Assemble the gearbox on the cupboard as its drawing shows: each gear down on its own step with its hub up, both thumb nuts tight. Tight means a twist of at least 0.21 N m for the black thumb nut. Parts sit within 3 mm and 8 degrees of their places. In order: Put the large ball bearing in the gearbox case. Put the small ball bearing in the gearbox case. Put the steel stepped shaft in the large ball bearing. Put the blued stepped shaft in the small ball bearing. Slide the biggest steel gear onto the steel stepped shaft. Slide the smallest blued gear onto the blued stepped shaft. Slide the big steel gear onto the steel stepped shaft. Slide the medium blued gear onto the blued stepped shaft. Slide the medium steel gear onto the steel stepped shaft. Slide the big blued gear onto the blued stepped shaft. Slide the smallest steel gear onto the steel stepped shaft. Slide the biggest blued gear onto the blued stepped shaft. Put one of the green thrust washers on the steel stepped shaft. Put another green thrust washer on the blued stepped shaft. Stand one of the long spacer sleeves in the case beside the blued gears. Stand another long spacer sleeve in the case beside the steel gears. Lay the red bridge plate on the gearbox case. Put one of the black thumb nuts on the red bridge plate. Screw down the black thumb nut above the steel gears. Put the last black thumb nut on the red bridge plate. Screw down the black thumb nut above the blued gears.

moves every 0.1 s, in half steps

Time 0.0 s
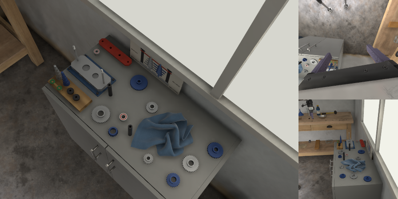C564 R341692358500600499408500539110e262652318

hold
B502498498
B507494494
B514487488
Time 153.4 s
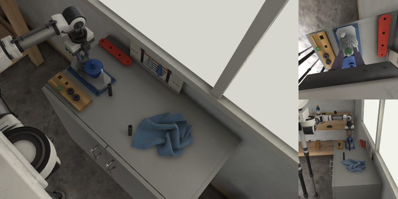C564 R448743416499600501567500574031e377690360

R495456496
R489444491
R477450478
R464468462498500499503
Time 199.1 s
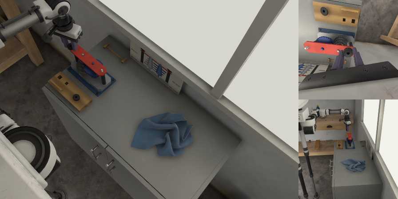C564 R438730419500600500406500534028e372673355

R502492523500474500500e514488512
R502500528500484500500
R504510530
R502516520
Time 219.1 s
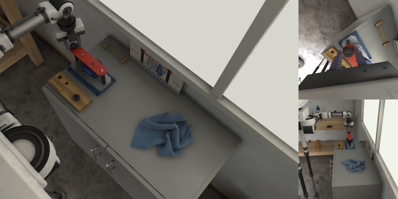C564 R438739425500600499585500553037e375681359

R500500500500386500500
R500500500500386500500e502492501
R500500500500386500500
R498500499500386500500e502492501
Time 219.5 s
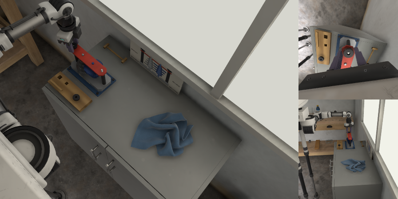C564 R438739425500600500529500596037e375681359

R500500500500388500500
R500500500500388500500e503492503
R500500500500386500500e501486498
R500500500500386500500
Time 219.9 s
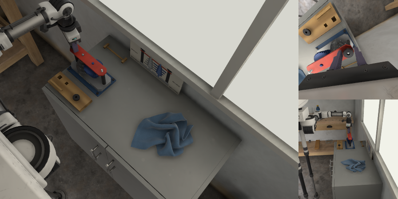C564 R438739425500600500441500581037e375679359

R500500500498386499500
R502496501498386499500e502492501
R500500500500386500500
R500500500500386500500e502490501
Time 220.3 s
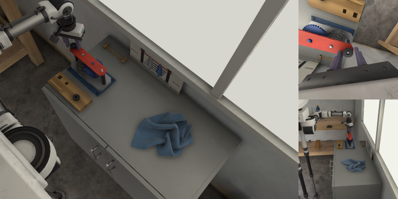C564 R438739425500600500401500511037e376677359

R500502500500386500500
R500500500500386500500e500486497
R500500500500386500500
R500500500500386500500
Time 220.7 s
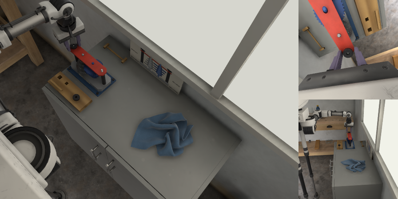C564 R438739425500600500424499434037e376676359

R500500500498388499500e502492501
R500500500498388499500
R500498500500386500500e501484498
R500500500500386500500
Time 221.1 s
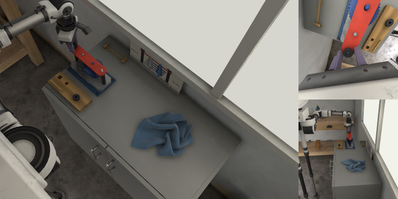C564 R438739425500600499496499400037e376674359

R500500500500394500500e501486498
R500500500500432500500
R500500500500474500500
hold
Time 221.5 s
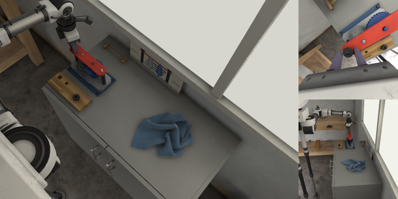C564 R438739425500600499546499411037e376672359

R500500500500500500482
hold
hold
hold
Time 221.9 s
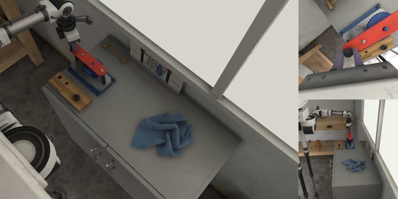C564 R438739425500600499546499411028e376672359

hold
hold
R500500500500508500500
R500500500500546500500
R500500500500588500500e499512502
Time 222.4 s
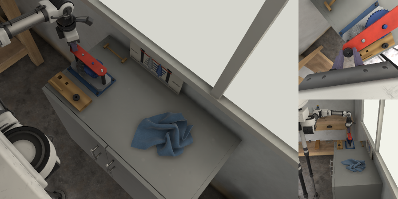C564 R438739425500600499534499406027e376673359

R500500500500608500500
R500500500500612500500e497506497
R500500500500614500500
R501500498500614500500e497506497
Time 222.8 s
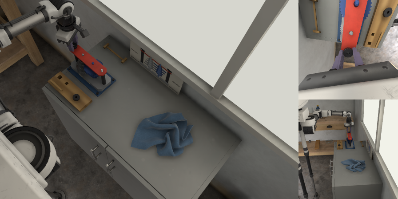C564 R438739425500600499456499410027e376675359

R500500497500614500500
R500500497500614500500e495506496
R500500497500614500500
R500500497500614500500e497506497
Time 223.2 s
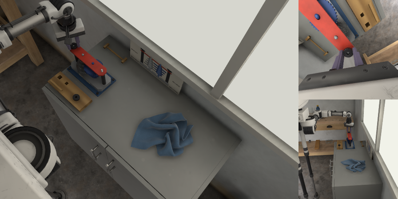C564 R438739425500600500404500471027e376677359

R500500497500614500500
R500500497500614500500e499510502
R498500499500614500500
R498500499500614500500e498502499
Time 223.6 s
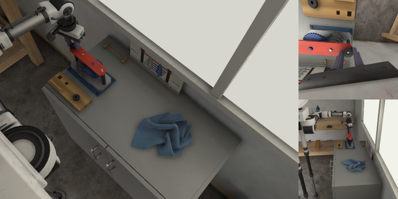C564 R438739425500600500409500542027e376679359

R498500499500614500500
R498502499500614500500e500504500
R498502499500614500500
R498502499500614500500e497504497
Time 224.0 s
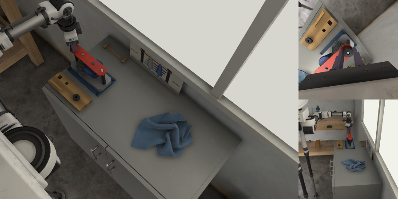C564 R438739425500600500479500598027e376680359

R498502499500614500500
R498502499500614500500e498504499
R498502499500614500500
R498502499500614500500e498504499
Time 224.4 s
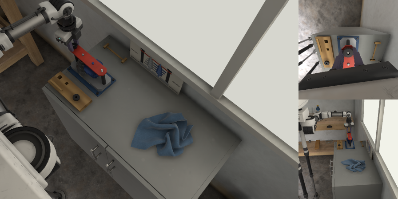C564 R438739425500600499558500582027e376681359

R498502499500614500500
R498502499500614500500e498502499
R497502500500612500500
R498502499500612500500e498502499
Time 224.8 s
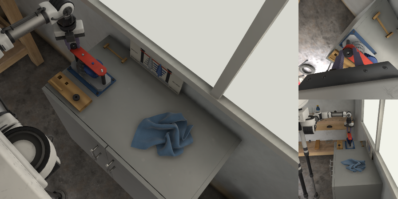C564 R438739425500600499599500513027e376682360

R498502499500614500500
R498502499501608498510e497502497
R498502499501568498500
R498502499500526500500
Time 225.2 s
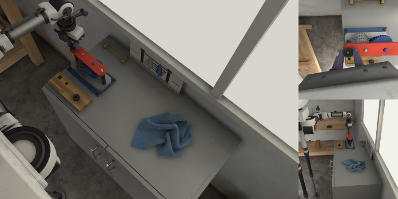C564 R438739425500600500586500449027e375682359

hold
R500500500
hold
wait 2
R500500500500456500500
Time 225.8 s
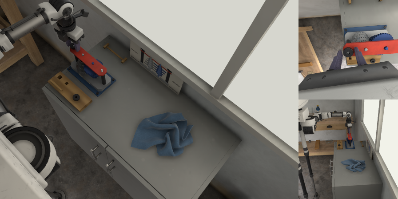C564 R438739425500600499584500445037e375682359

R500500500500410500500e500498500
R500500500500390500500
R500500500500388500500e502492501
R500500500500388500500
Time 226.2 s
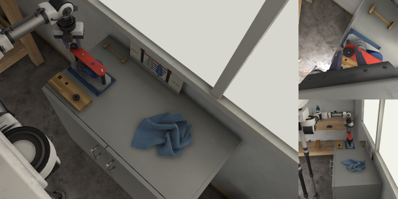C564 R438739425500600499599500513037e375682359

R500500500500388500500
R500500500500390500500e502496501
R500500500500390500500
R500500500500388500500e503490503
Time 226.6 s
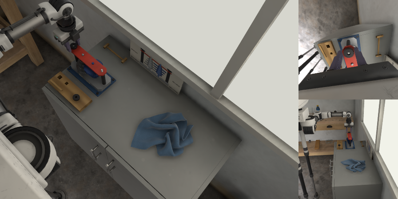C564 R438739425500600500560500580037e375681359

R500500500500388500500
R500500500500388500500e503492503
R502500501498390499500
R502498501500390500500e503496503
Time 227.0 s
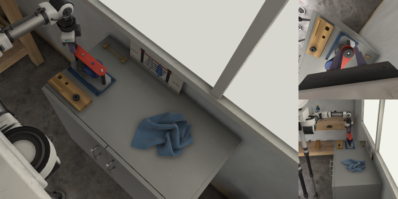C564 R438739425500600500483500599037e375680359

R500500500500388500500e502494501
R500500500500388500500
R498500499500388500500e502494501
R500500500500390500500e502492501
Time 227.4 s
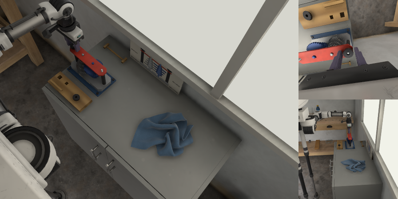C564 R438739425500600500417500556037e375679359

R500500500500390500500e500488497
R500500500498388499500
R500500500498388499500e502494501
R500498500500388500500
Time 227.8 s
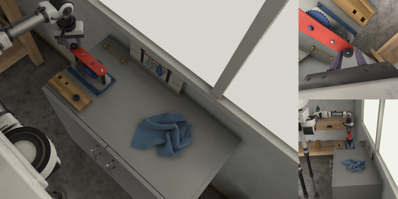C564 R438739425500600499402500479037e376677359

R500502500500388500500e502492501
R500502500500390500500
R500498500500390500500e501486498
R500500500500388500500
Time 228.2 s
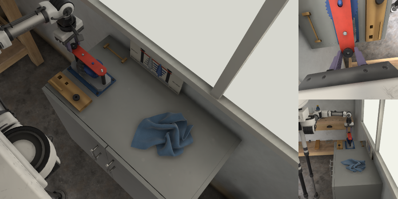C564 R438739425500600499448499415037e376676359

R500500500500396500500e500486497
R500500500500434500500
R500500500500474500500
hold
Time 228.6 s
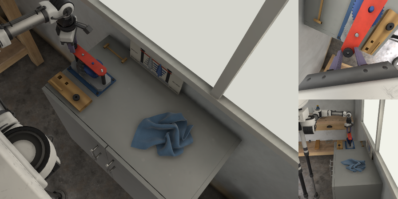C564 R438739425500600499495499400037e376674359

R500500500500500500482
hold
hold
hold
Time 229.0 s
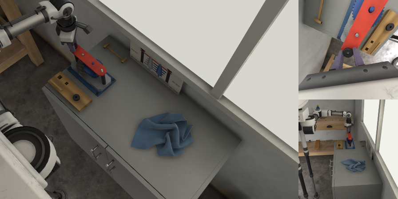C564 R438739425500600499495499400028e376674359

hold
hold
R501500498500508500500
R501500498500542500500
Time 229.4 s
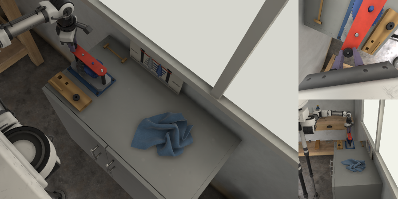C564 R438739425500600500493500400027e376674359

R501500498500580500500
R500500500500602500500e497506497
R500500497500606500500
R500500497500606500500
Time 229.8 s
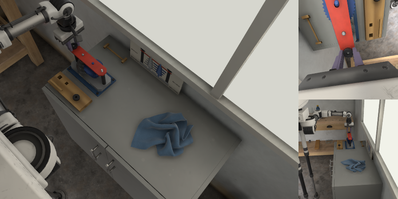C564 R438739425500600500434500425027e376676359

R500500497500606500500e499510502
R500500497500606500500
R500500497500606500500e498504499
R500500497500606500500
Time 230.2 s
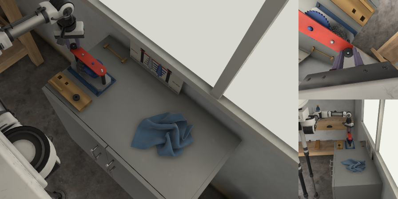C564 R438739425500600500400500491027e376678359

R500500497500606500500e498504499
R500500497500606500500
R498500499500606500500e498502499
R498500499500606500500
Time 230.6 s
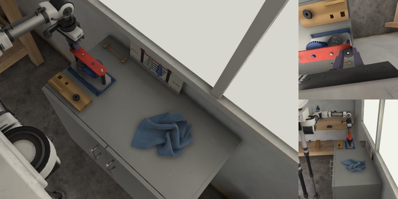C564 R438739425500600500428500570027e376679359

R497500497500606500500
R497500497500606500500e497502497
R497500497500606500500
R498500499500606500500
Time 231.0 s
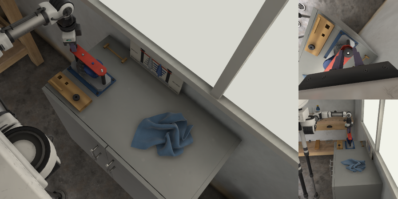C564 R438739425501600499487501599027e375680359

R498500499502606501500e498502499
R498500499502604501500
R498500499502604501500
R498500499500606500500e498504499
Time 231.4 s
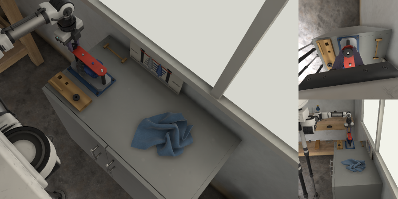C564 R438739425500600500566500575027e376681359

R497500500500602500500
R497500500500580500500
R498500499500558500500e498500499
R498500499500548500500
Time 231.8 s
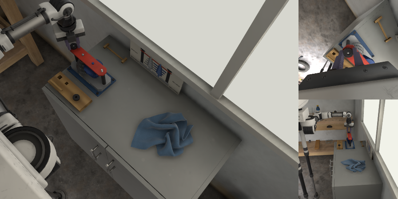C564 R438739425500600499594500534027e376682359

R498500499500544500500
R498500499500544500500
R498500499500544500500
R498500499500544500500e500498500
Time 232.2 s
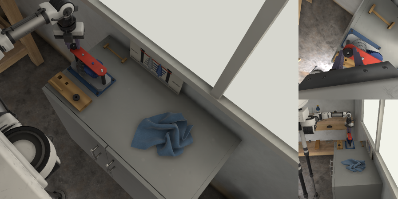C564 R438739425500600499600500498027e376683359

R498500499500542500500
R498500499500528500500
hold
hold
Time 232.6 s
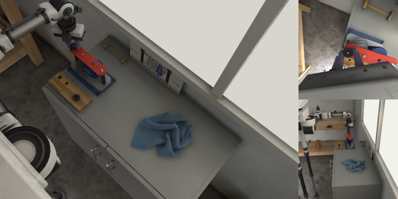C564 R438739425500600499598500483027e375682359

R498500499500510500500
R498500499500518500500
R498500499500516500500
hold
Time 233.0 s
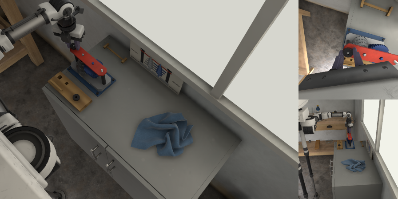C564 R438739425500600499597500474027e375683359

hold
R499500502500500500511
hold
hold
hold
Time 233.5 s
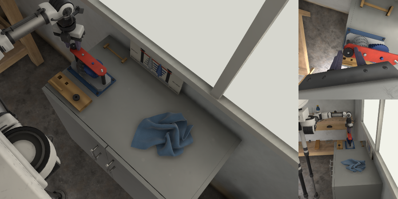C564 R438740425500600499597500474036e375683359

hold
hold
R501486498
R500472497e502482501
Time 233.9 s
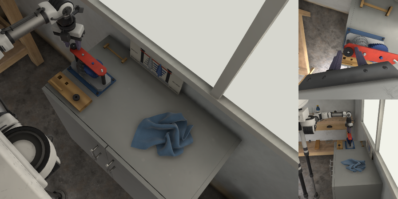C564 R438738425500600499597500474038e375682359

R501464493e498474496
R502468483
R503480466500492500500
R505490454500482500500
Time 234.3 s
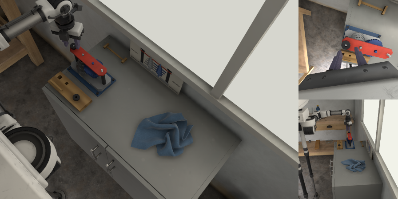C564 R438732420500600500597500478038e374678357

R503500460500470500500
R502504473500464500500
R502506483500460500500
R502506483498460499500e495496496
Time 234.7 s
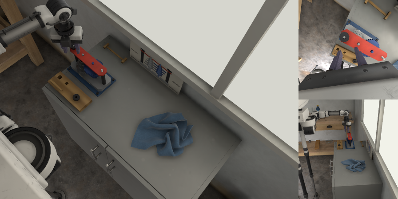C564 R439733415500600500600500500038e371679354

R501506480498462499500e492492491
R503508479500462500503
R502512476500460500500
R502506476500460500500
